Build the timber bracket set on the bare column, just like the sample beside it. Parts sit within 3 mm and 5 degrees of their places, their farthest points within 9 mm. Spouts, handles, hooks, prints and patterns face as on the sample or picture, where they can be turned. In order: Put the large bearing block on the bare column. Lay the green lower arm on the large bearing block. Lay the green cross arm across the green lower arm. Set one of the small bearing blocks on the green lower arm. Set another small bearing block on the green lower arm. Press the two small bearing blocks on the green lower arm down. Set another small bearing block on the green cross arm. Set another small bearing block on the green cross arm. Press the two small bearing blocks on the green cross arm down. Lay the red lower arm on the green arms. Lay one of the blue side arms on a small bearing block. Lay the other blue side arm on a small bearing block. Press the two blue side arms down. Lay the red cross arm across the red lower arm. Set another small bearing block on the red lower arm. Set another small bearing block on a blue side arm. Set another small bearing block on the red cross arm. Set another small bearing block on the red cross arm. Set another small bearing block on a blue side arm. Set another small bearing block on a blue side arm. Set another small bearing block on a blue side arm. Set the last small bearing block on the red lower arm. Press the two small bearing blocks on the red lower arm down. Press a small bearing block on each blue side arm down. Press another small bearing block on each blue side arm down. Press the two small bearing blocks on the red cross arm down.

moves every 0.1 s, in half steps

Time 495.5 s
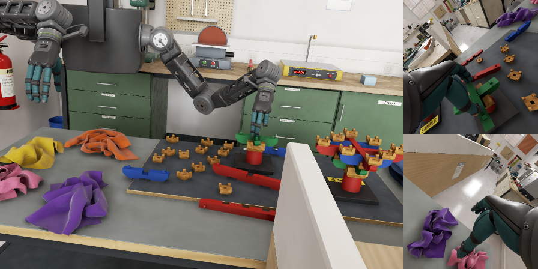C520 R402561482500600499502499400096t515488623i521606624m504606625r487607622e320519551 L556601548501600500523500597066t518494624i524413625m507414625r490460566e512597629

Lt494498501
L501528504500498503500m498497502
L502514503t494498500m497497502
L503510505t493498500m497496502
L507510503498496501500t496501500i500501500m498498501
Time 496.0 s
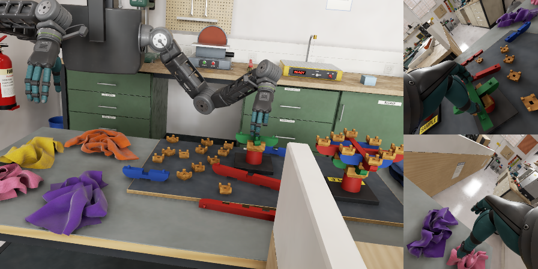C520 R401561482500600500502500400096t515488623i521606624m504606625r487607622e320520551 L556600549500600500522500597065t516492625i524413625m506412626r490460566e513596629

L508510501498498501500t499497500i500503500m500503500
L506512501500504500500t499493499i500505500m500506499r500500497
L500514503501508502500t499491499i500505500m500506499
L492514503i500502500m500504499r500500497
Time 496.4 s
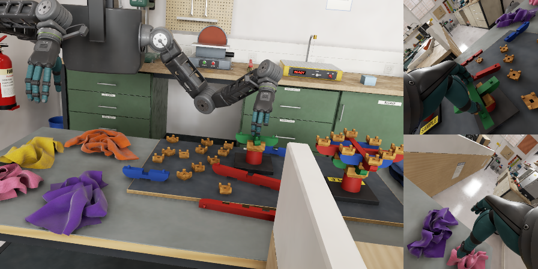C520 R401561482500600500502500400096t515488623i521606624m504606625r487607622e320519551 L556600549500600500524500597058t518490624i524418625m506416625r490460563e513596628

L491514501498498501500t497494500i500499500m500501500r500500497
L494512502498492501500t498499500i500498500m500499500
L498514501t498500500i500497500m500498501r500499498
L500514500501500502500t499501500
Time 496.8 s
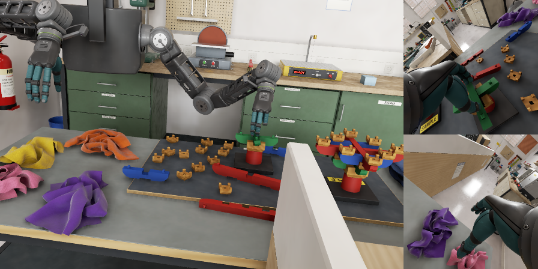C520 R401561482500600500502500400096t515488623i521606624m504606625r487607622e320519551 L556601549500600499521501598058t515489624i524416625m506417624r490460560e512597629

Lt500502500i500498500m500497501r500499501
hold
Lt499502500r500500502
Li500499500r500500502
Lt499503500
Lr500500502
